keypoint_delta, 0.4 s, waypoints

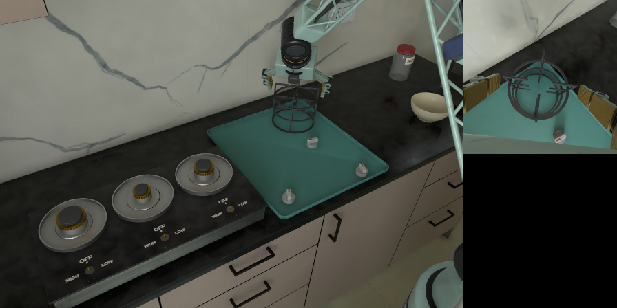R 228 740 1222, 15 83 54, 96 0 -27, 176. Camera 1737, 0 65 76, 100 1 0

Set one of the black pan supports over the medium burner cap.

R501508504500500501500500502
